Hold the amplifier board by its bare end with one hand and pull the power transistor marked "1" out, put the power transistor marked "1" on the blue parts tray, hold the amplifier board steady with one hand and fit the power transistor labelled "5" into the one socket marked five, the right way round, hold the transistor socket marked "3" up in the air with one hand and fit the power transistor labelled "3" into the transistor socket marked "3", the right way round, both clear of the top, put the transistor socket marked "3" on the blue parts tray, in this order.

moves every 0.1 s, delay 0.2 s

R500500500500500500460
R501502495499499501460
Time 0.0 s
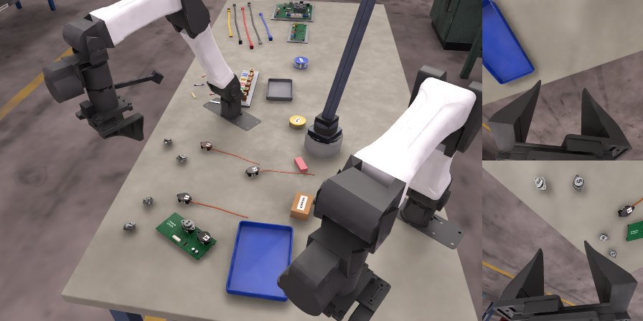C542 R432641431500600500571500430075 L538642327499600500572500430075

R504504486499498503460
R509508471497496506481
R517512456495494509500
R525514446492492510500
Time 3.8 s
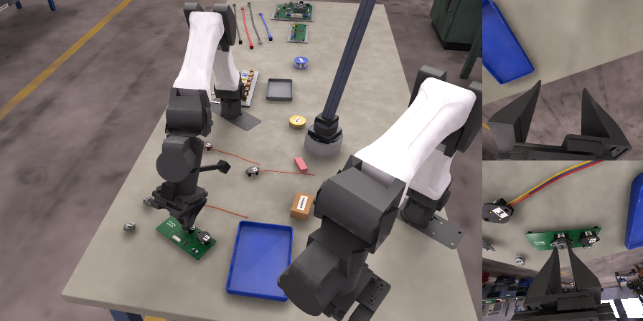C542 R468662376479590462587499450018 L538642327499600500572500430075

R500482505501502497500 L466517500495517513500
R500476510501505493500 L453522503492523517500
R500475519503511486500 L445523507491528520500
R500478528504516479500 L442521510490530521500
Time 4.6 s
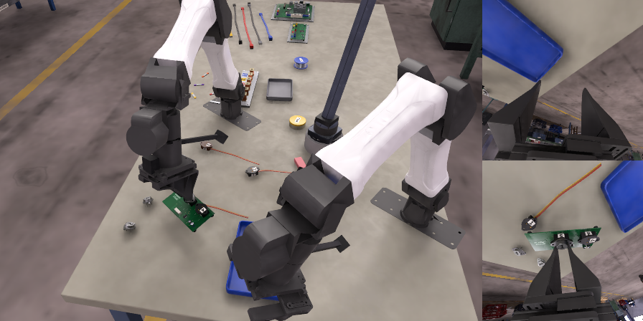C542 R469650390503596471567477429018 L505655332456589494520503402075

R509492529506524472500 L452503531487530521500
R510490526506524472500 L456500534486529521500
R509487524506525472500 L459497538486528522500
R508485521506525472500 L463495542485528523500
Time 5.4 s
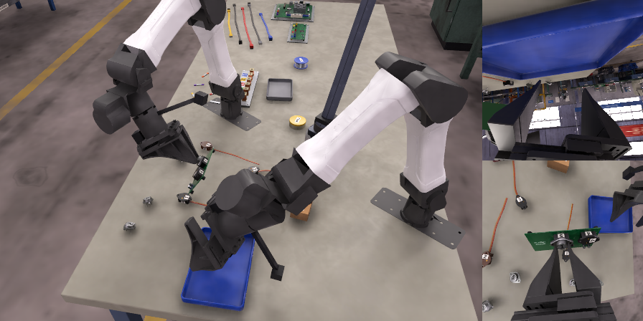C542 R474642409550580468488470405018 L474655360417552518458460418075

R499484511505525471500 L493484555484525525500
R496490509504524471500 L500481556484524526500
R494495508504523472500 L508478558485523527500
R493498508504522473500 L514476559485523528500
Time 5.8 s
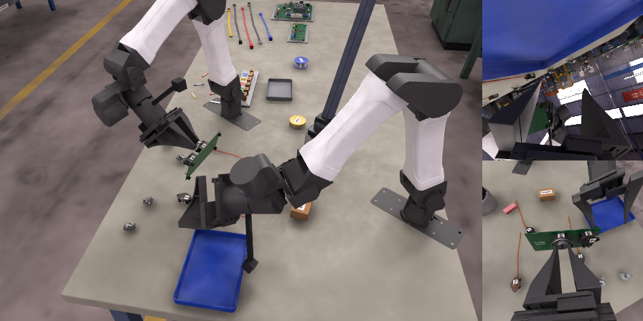C542 R473637414564562455451487414018 L471650380412530538453431444075

R494499506503517479500 L521475557485522528500
R495498504501512484500 L526474556486521528500
R497497502500507491500 L525476551488518525500
L520479545491514521500
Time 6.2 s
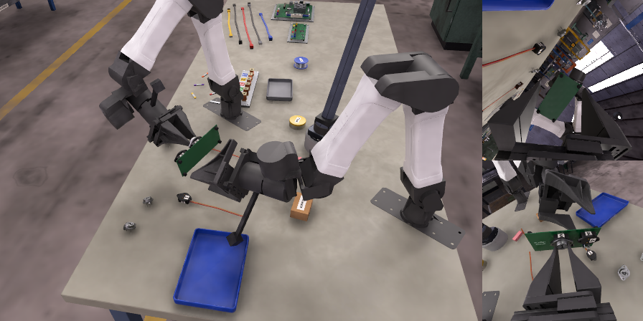C542 R471637416567546442432507427018 L478641401420508559470409471075

L510486532494509514500
L502493520
L498498510499502503500
hold
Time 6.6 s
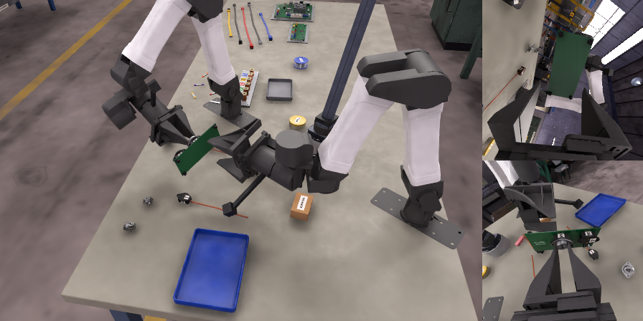C542 R471637417567544441431510429018 L483635413427498569486403482075

L499499501
hold
L500499500
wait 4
L498498503
L496497506
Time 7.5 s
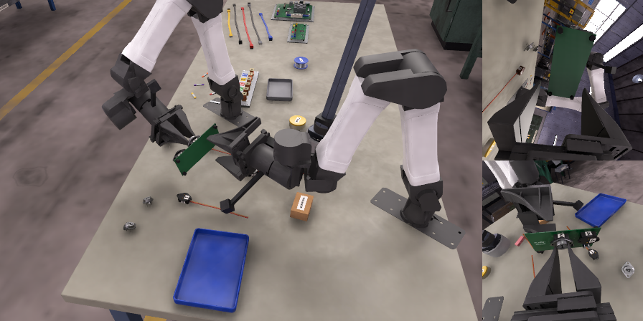C542 R471637417567544441431510429018 L482635415428497569487402482075

L493496509501500501500
L491497511
L491499511501500500500
L492500508
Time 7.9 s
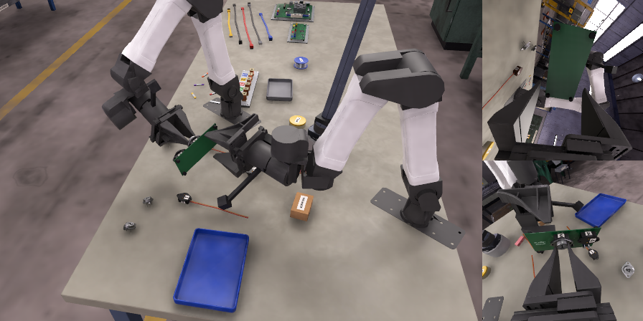C542 R471637417567544441431510429018 L480634418428496569488402482075

L494501506
L496501504
hold
hold
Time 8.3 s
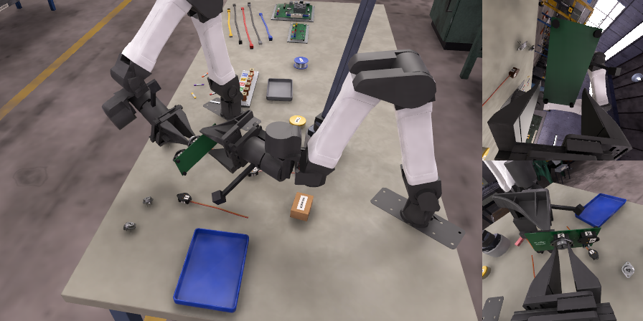C542 R471637417567544441431510429018 L478634421428495569488402481075

L499501500500500499460
L499501500500500499460
L500501500501500499460
L500501500501500499490
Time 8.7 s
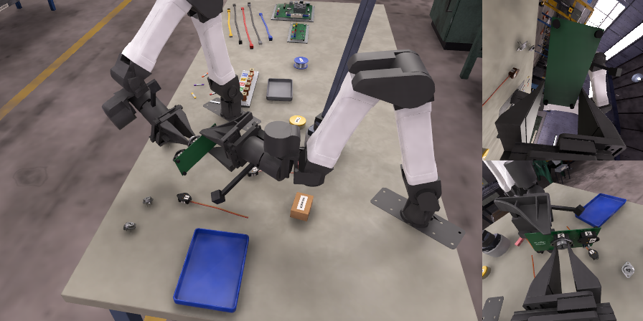C542 R471637417567544441431510429018 L478633421428496569488403481059

L500501501500500500490
L500501500500500500490
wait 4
R499498500 L498502496500498499500
R498499501499501500500 L497502492500496499500
R497500502500501501500 L497503490500494499500
R495500503 L496503486500493499500
R494501504 L495504486500493499500
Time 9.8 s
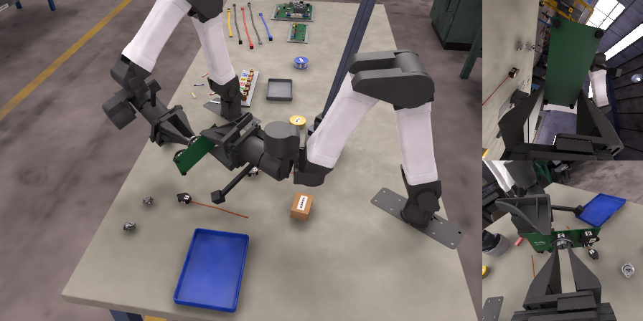C542 R471637417567544440430510429018 L477634420427495569488403481059

R493500505 L496503488
R494499506500500500500 L498502494500496499500
R496496506499499498500 L500500501500500499500
R496496506 L502498506500503501500
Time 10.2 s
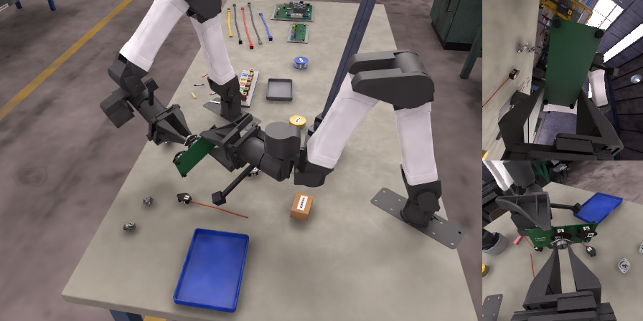C542 R468637418566545440430509430018 L477634419426496567488403481059

R496497506499500498500 L502496507500503502500
R497498504 L501496504500502502500
R498499503
hold
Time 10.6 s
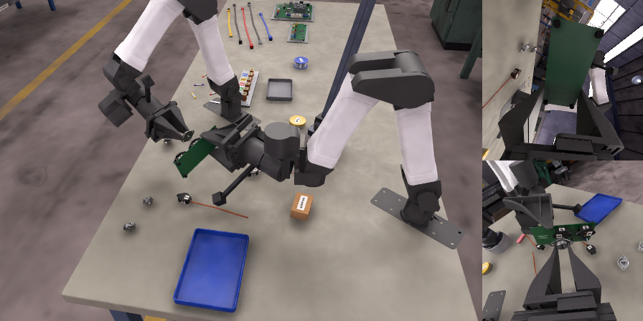C542 R467636421567543440430510429018 L478635421428497569487403481059

hold
hold
R496499501500499501500
R492497502500497503500
R489491498498493509500
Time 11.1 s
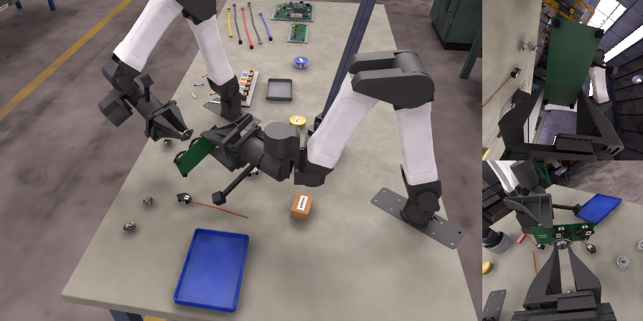C542 R467636421567543439430510429018 L478635421428497569487403481059

R488484491495489516500
R488475482492486523500
R492470475491483527500
R495476471490481529500
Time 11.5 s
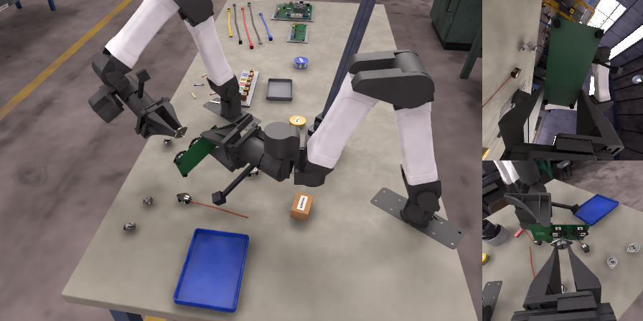C542 R462632419566550445437497422018 L478635421428497569487403481059

R498486467491479530500
R500501463491478530500
R500512458491478529500
R502518453491478529500
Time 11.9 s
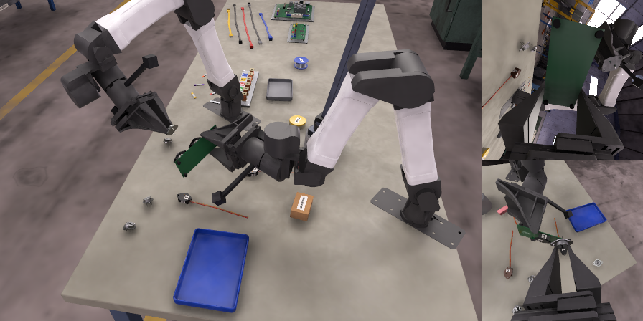C542 R460624408556568453466467412018 L478635421428497569487403481059

R505519448491478529500
R508517444490479529500
R511516441488480528500
R516514438487481528500
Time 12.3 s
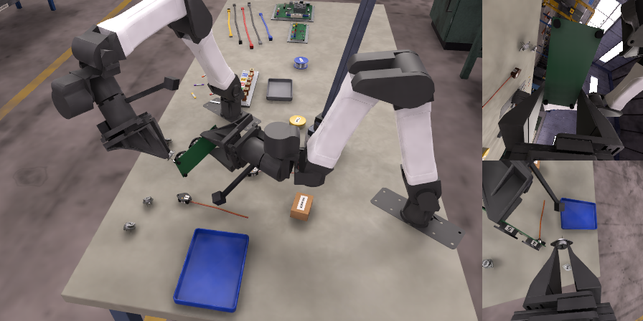C542 R461631389540582458508452413018 L478635421428497569487403481059

R519515438486482527500
R521522441486484524500
R522531445487486521500
R523540450488489518500 L500497501
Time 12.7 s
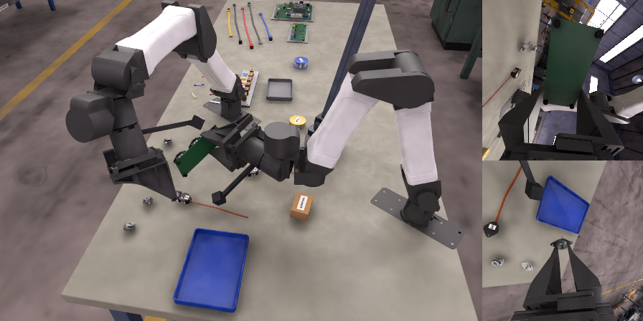C542 R467636366520585451546448428018 L478635421428497569487403481059

R524545454487491516500
R523545462488492513500
R521541470490494511500
R515532481493496507500
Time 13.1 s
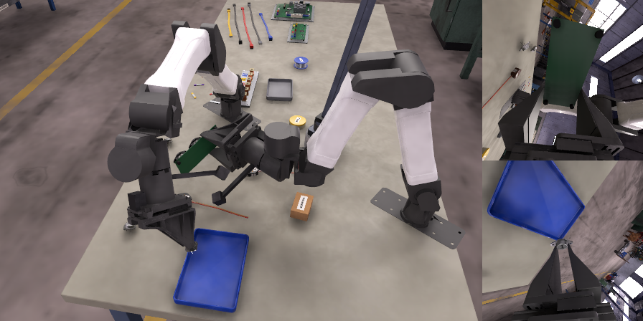C542 R475651348509580440567451444018 L478635421428497569487403481059

R508523491496498504500
R503515497
R501510499500499501513
R500506499
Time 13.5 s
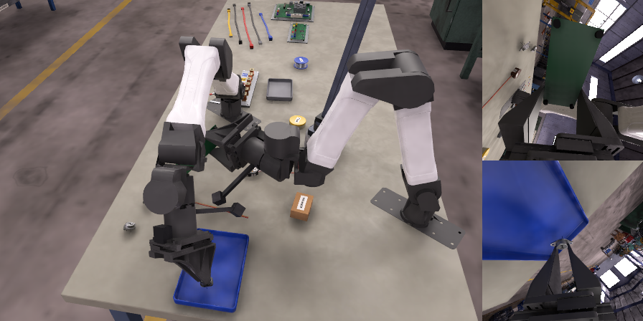C542 R480662341505575434573452451018 L478635421428497569487403481059

hold
hold
hold
hold
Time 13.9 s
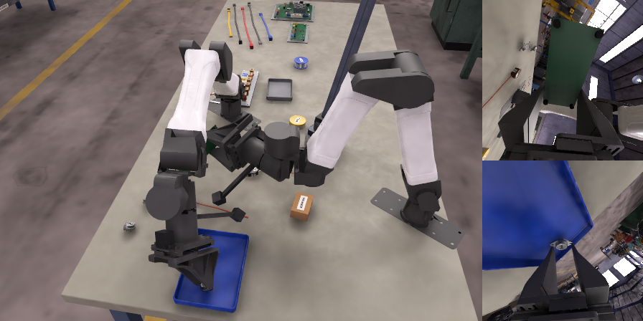C542 R480664341505575434574453452031 L478635421428497569487403481059

R499496503
R498490507500500500500
R496480513500501500500
R493469519501503499500
R493459528502507498500
R494452537503510498500 L500496499
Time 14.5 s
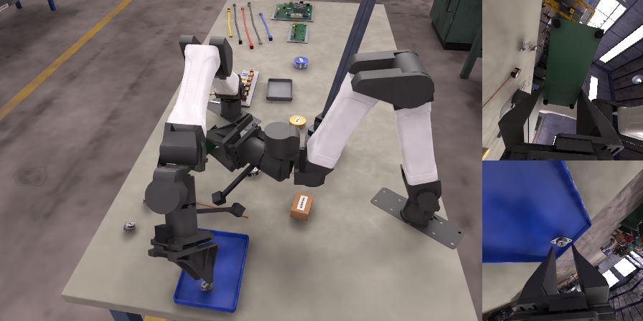C542 R479659344505575434573453451031 L478635421428497569487403481059

R496449544504511498500 L500495493499500503500
R497450547504512497500 L500494485497500505500
R498453552504512497500 L502495470495500507500
R498458555504513497500 L503497459492500508500
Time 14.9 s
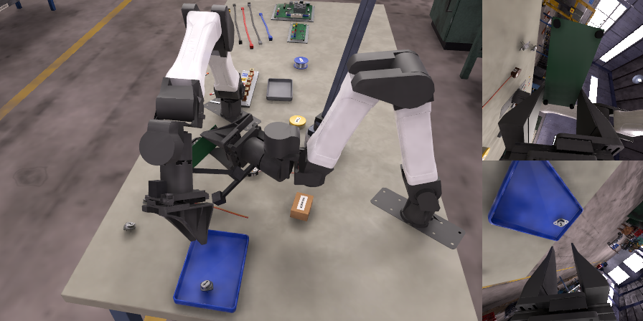C542 R477644356500577436567453442031 L478634420428496569487403481059

R496463559505516498500 L498497454491500509500
R493468563505519497500 L490498453490500509500
R490477566505524497500 L479499455491500508500
R489484570505528497500 L473499459491500507500
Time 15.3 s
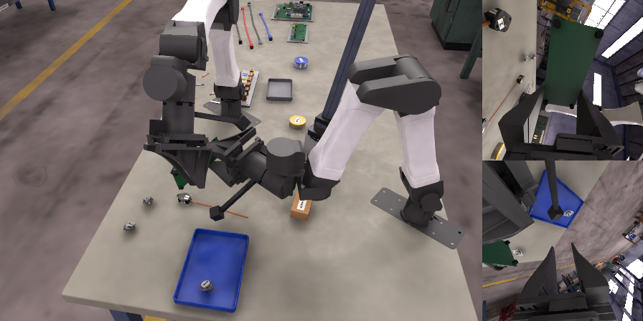C542 R476625379490581442551454428031 L477634404428497570496400491059

R488491571504531498500 L476499467493500506500
R487496572503531499500 L483500476495499505500
R488501573503532500500 L491500487
R489505572502531500500 L496499495498500502500
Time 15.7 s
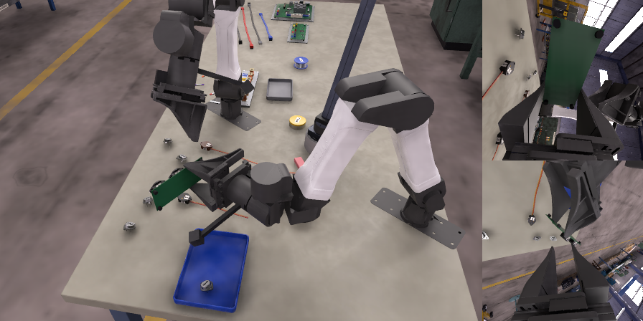C542 R472620404474584453521457412031 L469634390429498570503400501059

R489511568501531501500
R489518558500529502500
R489532539499526503500
R489546520498522504500
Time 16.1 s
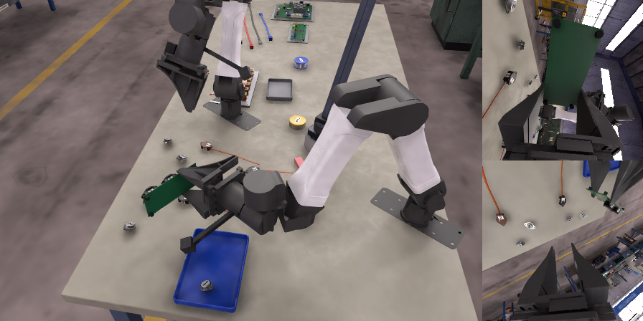C542 R468621428459585466489459410031 L467635388428498570505400502059

R489557507498519504500
R490563503498517504500
R491561503498514504500
R491554504498511504500
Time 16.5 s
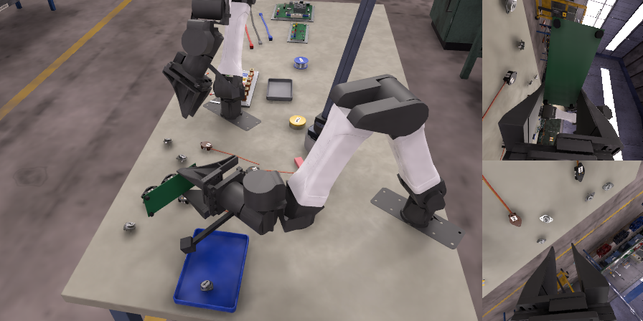C542 R464640438446582481462456419031 L467635388428498570505400502059

R492540503
R493526501499503501500
R496513500
R498505500
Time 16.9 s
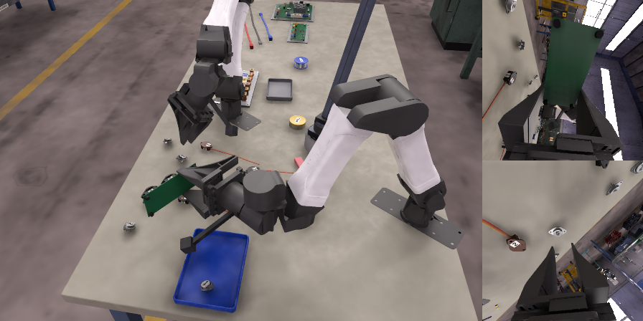C542 R461658439441579486454452425031 L467635388428498570505400502059

hold
hold
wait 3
R499504499
R498508499501499499500
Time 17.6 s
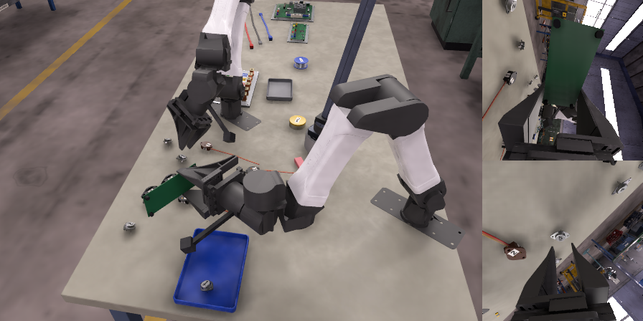C542 R460660439440579486454452426031 L467635388428498570505400502059

R496511498
R495512497
R495510497
R496508498
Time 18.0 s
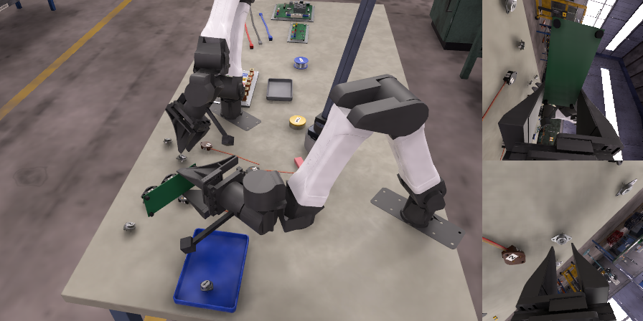C542 R459664438441580486454453425031 L467635388428498570505400502059

R497506498
R498505498
hold
R500501499500500500500
